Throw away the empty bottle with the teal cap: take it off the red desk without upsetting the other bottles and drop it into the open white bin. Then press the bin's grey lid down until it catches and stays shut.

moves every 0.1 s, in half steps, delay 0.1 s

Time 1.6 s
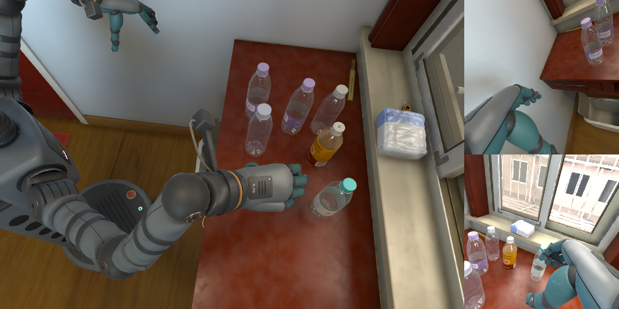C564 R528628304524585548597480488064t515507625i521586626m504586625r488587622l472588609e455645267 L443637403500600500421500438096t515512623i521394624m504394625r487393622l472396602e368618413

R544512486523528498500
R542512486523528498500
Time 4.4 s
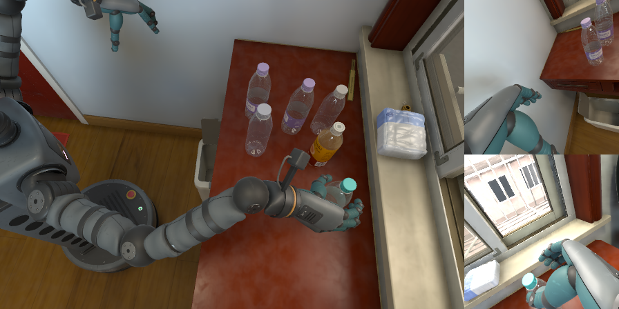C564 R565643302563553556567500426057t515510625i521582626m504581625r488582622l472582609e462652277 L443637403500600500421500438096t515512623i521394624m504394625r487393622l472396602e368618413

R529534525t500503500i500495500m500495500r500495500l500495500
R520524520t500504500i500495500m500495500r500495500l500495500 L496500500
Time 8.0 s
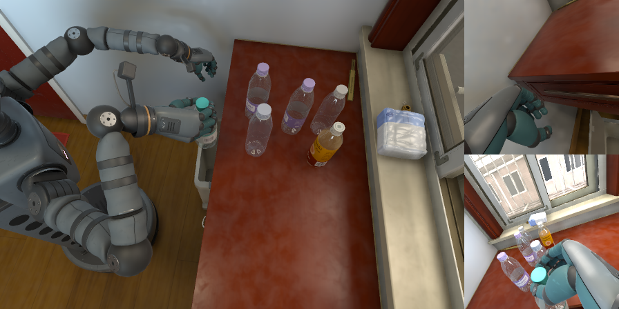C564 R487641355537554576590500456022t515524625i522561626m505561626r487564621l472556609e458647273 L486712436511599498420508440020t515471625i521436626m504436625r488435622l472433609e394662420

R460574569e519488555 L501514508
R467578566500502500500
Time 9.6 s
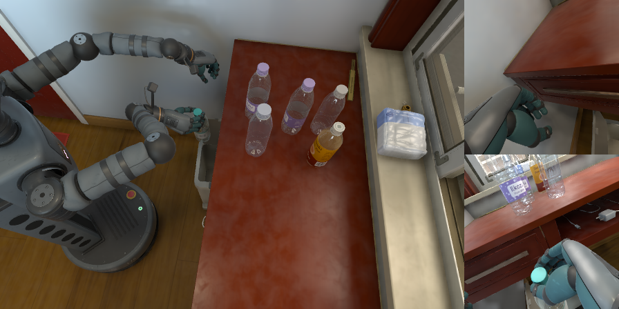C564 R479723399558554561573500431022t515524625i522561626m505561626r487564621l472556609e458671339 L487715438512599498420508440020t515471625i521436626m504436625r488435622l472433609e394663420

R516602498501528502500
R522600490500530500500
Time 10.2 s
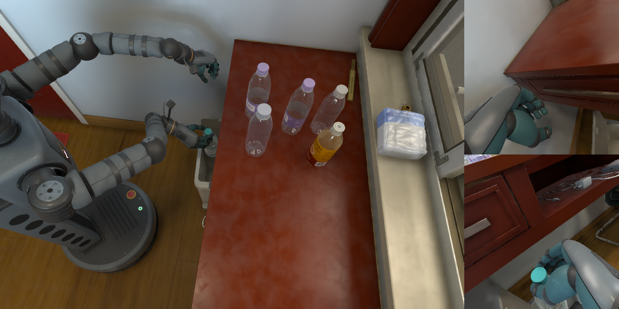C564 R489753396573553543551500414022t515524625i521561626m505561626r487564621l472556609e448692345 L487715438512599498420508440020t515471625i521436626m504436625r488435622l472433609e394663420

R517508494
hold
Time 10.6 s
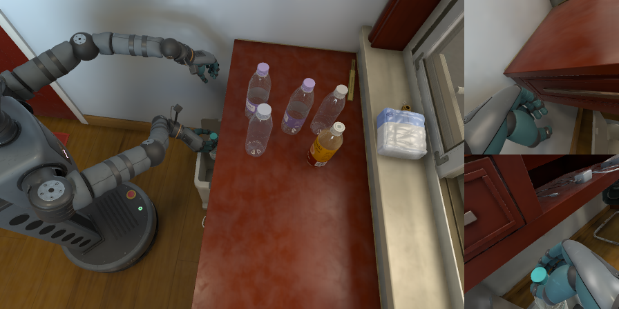C564 R492755395573553542550500413022t515524625i521561626m505561626r487564621l472556609e448693345 L487715438512599498420508440020t515471625i521436626m504436625r488435622l472433609e394663420

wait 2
R501498497 L496498495
hold
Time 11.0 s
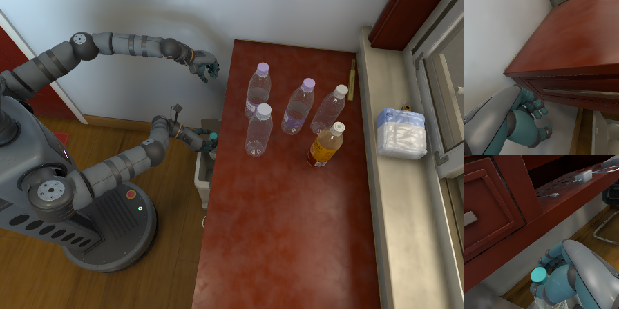C564 R492755395573554542550500413022t515524625i521561626m505561626r487564621l472556609e448693345 L487715438512599498420508440020t515471625i521436626m504436625r488435622l472433609e394663420

L495498498
hold
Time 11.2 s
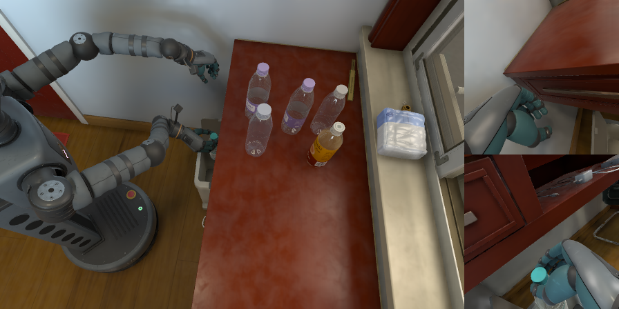C564 R492755395573553542550500413022t515524625i521561626m505561626r487564621l472556609e448693345 L487715438512599498420508440020t515471625i521436626m504436625r488435622l472433609e394663420

hold
hold
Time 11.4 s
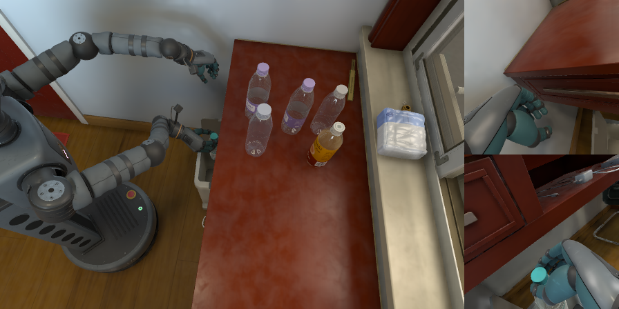C564 R492755395573553542550500413022t515524625i521561626m505561626r487564621l472556609e448693345 L487715438512599498420508440020t515471625i521436626m504436625r488435622l472433609e394663420

R499504496e498508501 L497506497e504506494
R499516496e498520501 L497516497e504518494
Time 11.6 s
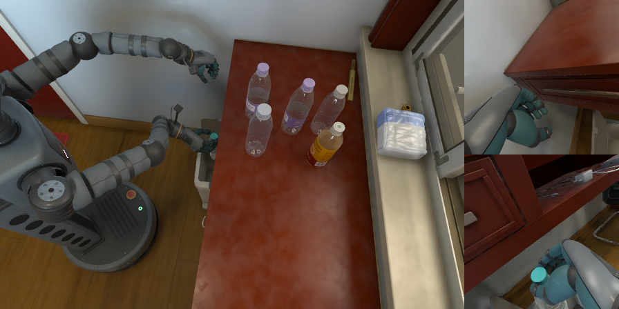C564 R492755395573553542550500413022t515524625i521561626m505561626r487564621l472556609e448693345 L487716438512599498420508440020t515471625i521436626m504436625r488435622l472433609e394663420

R499530498e498534501 L499528496e505534496
R500540500e496544501 L497540497e505546496
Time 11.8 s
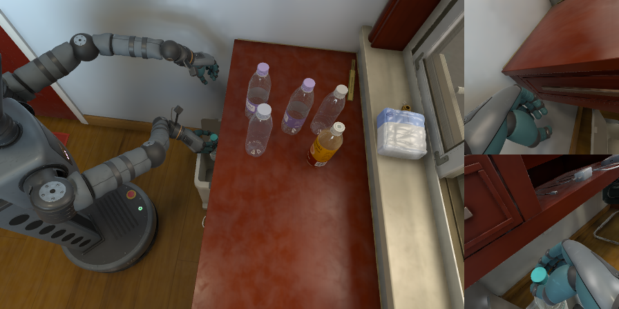C564 R492759394573553542550500413022t515524625i521561626m505561626r487564621l472556609e448696345 L487719438512599498420508440020t515471625i521436626m504436625r488435622l472433609e394666420

R497548499e493550503 L497550497e503552497
R497548499e493548503 L497548499e503550497
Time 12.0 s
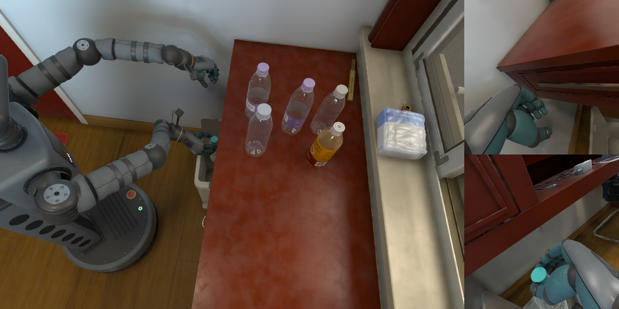C564 R492764394573554542550500413022t515524625i521561626m505561626r487564621l472556609e447702345 L487724438512599498420508441020t515471625i521436626m504436625r488435622l472433609e394672420

R497544499e494546502 L497544499e505548496
R499542498e496546501 L497542497e503546497
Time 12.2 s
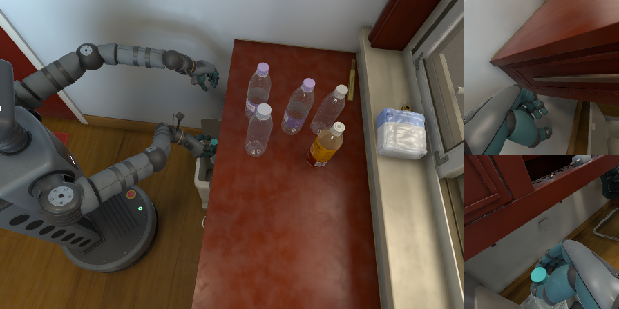C564 R492769395573553542550500413022t515524625i521561626m505561626r487564621l472556609e447707345 L487730438512599498420508440020t515471625i521436626m504436625r488435622l472433609e394676420

R499540498e498544501 L497540497e503546497
R497538499e498544501 L497538499e503546497
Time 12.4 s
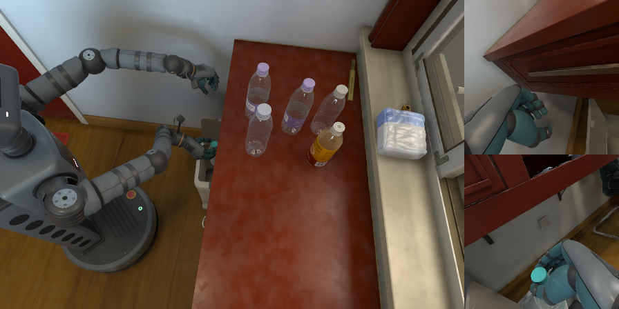C564 R492774395573553542550500413022t515524625i521561626m505561626r487564621l472556609e447711345 L487734438512599498420508441020t515471625i521436626m504436625r488435622l472433609e394681420

R497538499e498542501 L497540499e503546497
R499538498e498542501 L497540497e503546497
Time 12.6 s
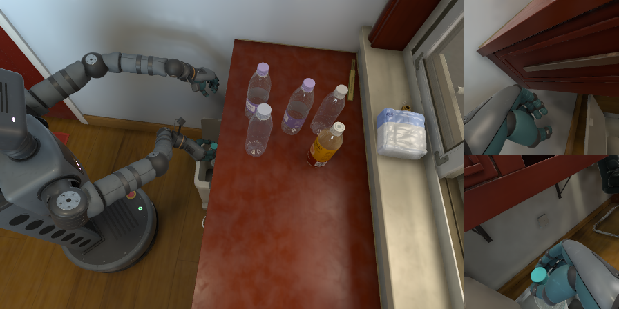C564 R492779395573554542550500413022t515524625i521561626m505561626r487564621l472556609e447716345 L487739438512599498420508440020t515471625i521436626m504436625r488435622l472433609e394686420

R499540498e498544501 L497540497e503546497
R499540498e498544501 L497540499e503546497
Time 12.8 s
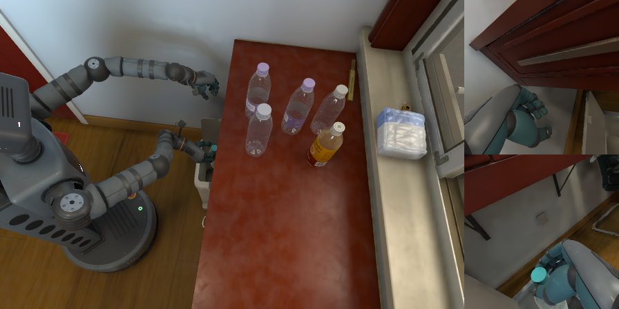C564 R492783395573553542550500413022t515524625i521561626m505561626r487564621l472556609e447720345 L487743438512599498420508440020t515471625i521436626m504436625r488435622l472433609e394690420

R499542498e498546501 L497542499e503548497
R499540498e498544501 L497540497e503548497
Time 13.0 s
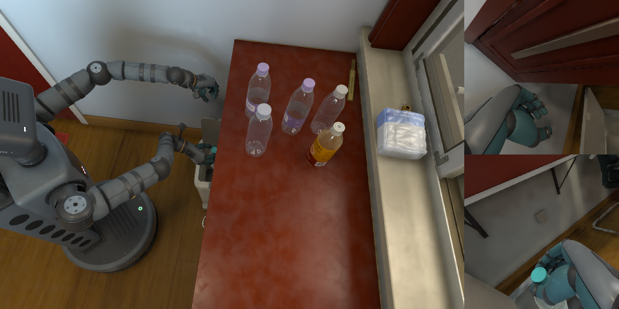C564 R492788395573553542550500413022t515524625i521561626m505561626r487564621l472556609e447725345 L487748438512599498420508440020t515471625i521436626m504436625r488435622l472433609e394695420

R499536498e500542500 L497538497e503546497
R499528498e504536499 L497530499e503540497
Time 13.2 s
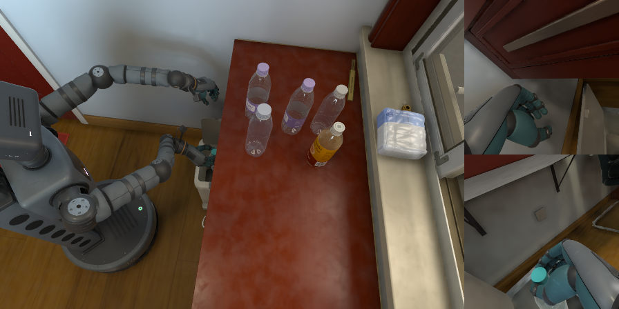C564 R492792394573553542550500413022t515524625i521561626m505561626r487564621l472556609e447730345 L487753438512599498420508440020t515471625i521436626m504436625r488435622l472433609e394700420

R499518498e502524499 L497518499e503528497
Re500510500
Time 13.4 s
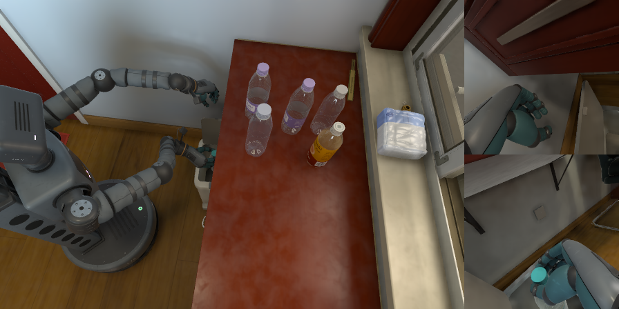C564 R492795394573554542550500413022t515524625i521561626m505561626r487564621l472556609e448732345 L487755438512599498420508440020t515471625i521436626m504436625r488435622l472433609e394703420

hold
hold
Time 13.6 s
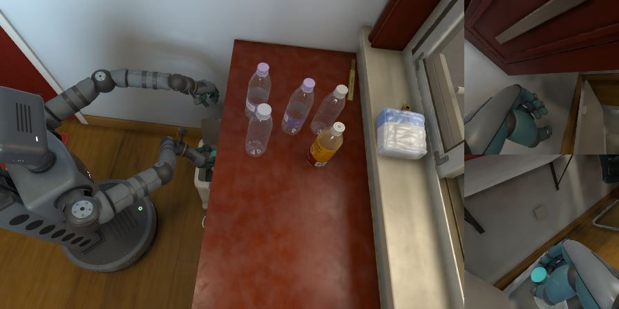C564 R492795394573553542550500413022t515524625i521561626m505561626r487564621l472556609e448732345 L487755438512599498420508440020t515471625i521436626m504436625r488435622l472433609e394703420

hold
hold
Rt500513497i500491497m500495498r501499500 L499516496
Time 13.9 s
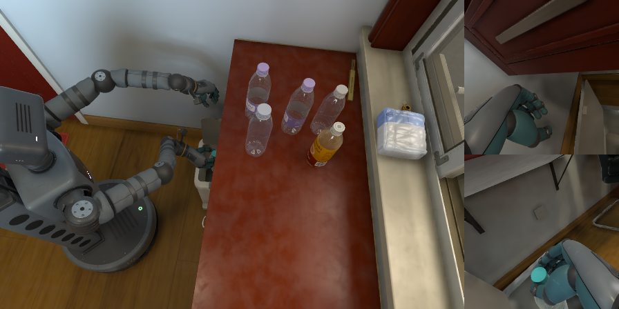C564 R492795394573553542550500413022t515524625i521561626m505561626r487564621l472556609e448732345 L487755438512599498420508440020t515471625i521436626m504436625r488435622l472433609e394703420

Rt500503500i500498500m500499500r500499500 L498534494
Rt500499500i500501500m500501500r500501500l500501500 L497548493500502500500
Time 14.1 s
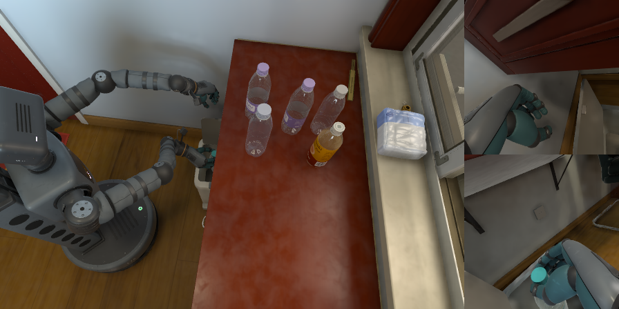C564 R492795394573553542550500413023t515523625i521561626m504561626r488564621l472556609e448732345 L487759437512599498420508440020t515471625i521436626m504436625r488435622l472433609e394704420

R497496497t500499500i500502500m500502500r500502500l500502500 L497552493
R491484488500504500500t500499500i500502500m500502500r500503500l500503500 L498554488
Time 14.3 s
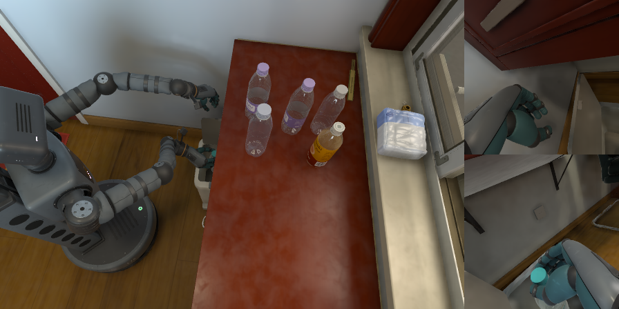C564 R492795394573554542550500413026t515522625i521563626m504562626r487564621l472557609e448732345 L487764437512599498420508441020t515471625i521436626m504436625r488435622l472433609e394707420

R486470473501510502500t500498500i500502500m500503500r500503500l500503500 L497550480
R474464452499514503500t500495499i500508499m500508499r500507500l500508500 L495540459499504498500
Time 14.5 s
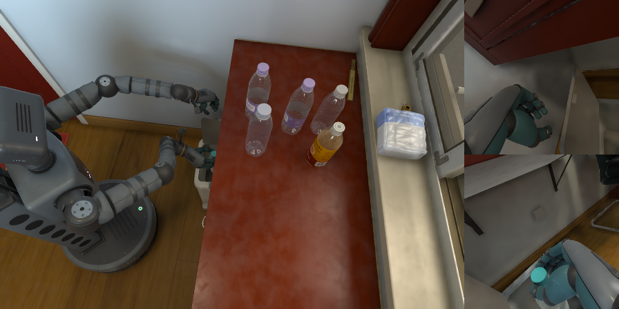C564 R490792392574554540547500412027t515521625i521564626m504564626r487566621l472559609e450730344 L487770435512599497420508441020t515471625i521436626m504436625r488435622l472433609e395710419

R464462432499516503500t500492499i500513499m500512499r500511500l500515501 L496526439497506499500
R455468419499518503500t501488499i500516499m500515500r500515500l500521500 L495510425497506499500
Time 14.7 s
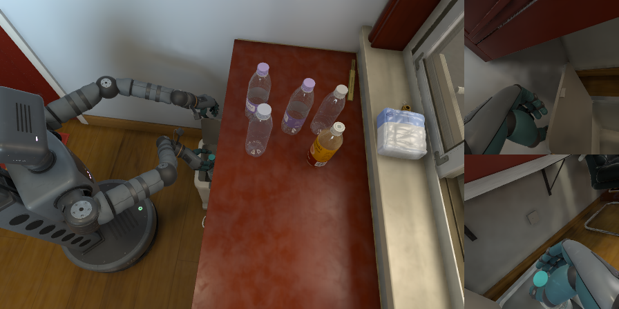C564 R487787385576555535542500409038t514517624i521571626m504571625r487572622l472567610e454727340 L487773429512599496418508443020t515470625i521436626m504436625r488435622l472433609e395710419

R451476409499516503500t501486500i500517500m500517500r500517500l499522500 L496502414496508500500t500500499
R450484408501514502500t500484500i500517500m500518500r500517500l500519498e523486470 L494506410496508500500
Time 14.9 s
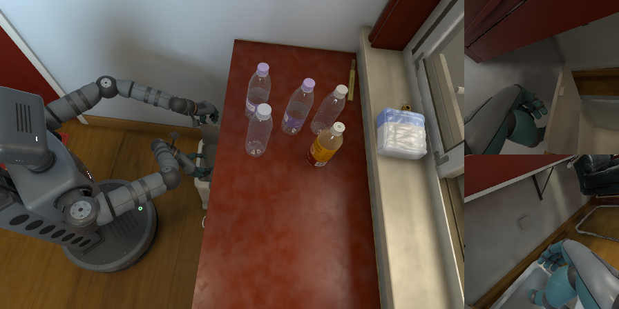C564 R481785375577556530536500407057t515509624i521582626m504581625r487583622l471582610e457726336 L486774420512599495417507445019t515470625i521436626m504436625r488435622l472433609e395709419

R450492406501514502500i500513500m500513500r500512500l501512497e514470491 L494512410494508500500
R449496404498514501500t500495500l501507497e507466502 L495524412494510500500t500501500
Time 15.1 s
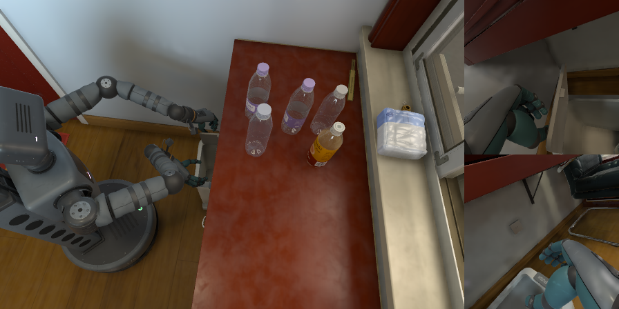C564 R476784365578557527532501405077t515500624i521592626m504592625r487593622l472592608e459722334 L486775410512599492415506448019t515470624i521436626m504436625r488435622l472433609e396709418

R450500406498512501500e505470502 L494536417494512500500
R454502412498510501500e503484501 L494546421494512500500
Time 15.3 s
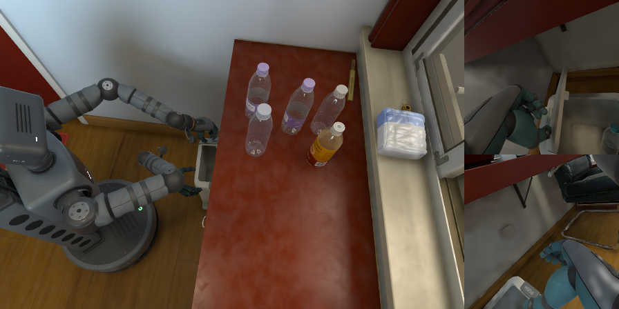C564 R470784354579557523528501404080t515499624i521594626m504594625r487595622l472593608e460719334 L485779400512599490413505451019t515470624i521436626m504436625r488435622l472433609e398711416

R459504424498510501500l500503499e500498500 L496554427494510500500t500502501
R468504444e501504497 L498560439494510500500
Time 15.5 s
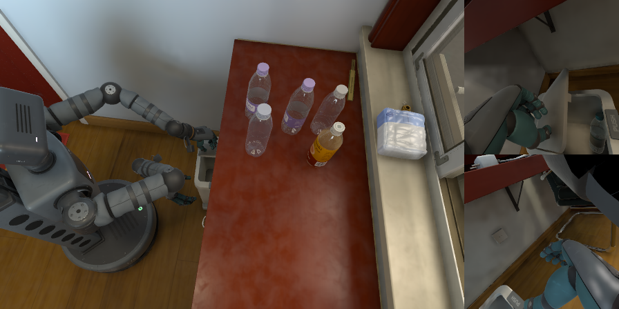C564 R466784346579557521525500403080t515499624i521594626m504594625r487595622l473593608e460718334 L485785392511599487411504455019t514470624i521436626m504436625r488435622l472433609e399715413

R480504463501504502500e499504498 L497564448493512498500
R489502481 L497564458493510498500t501501500e500566478
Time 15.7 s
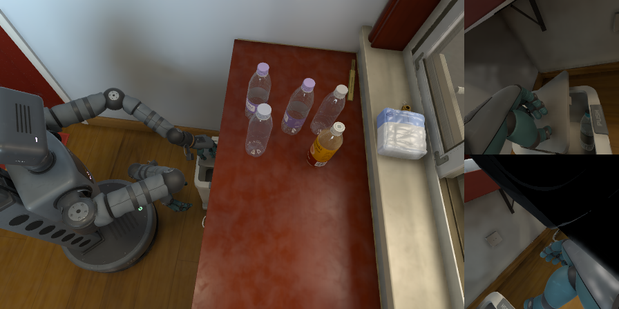C564 R464784341579558520524500403080t515499624i521594626m504594625r487595622l472595607e460719333 L485792386510598484409503459020t514471625i521436626m504436625r488435622l472433609e401719410

R496500495500502500500 L498560467494508500500e493574477
L497552480496508500500e492562479
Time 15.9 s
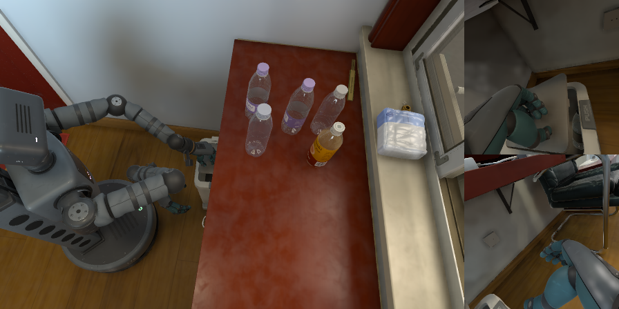C564 R463784340579558519523501403080t515499624i521594626m504594625r487595622l472595607e461719333 L485799382509598481408501462020t515471624i521436626m504436625r488435622l472433609e400728408

R498500501 L498544488497506499500e492548479
L499538492497504499500e494542479
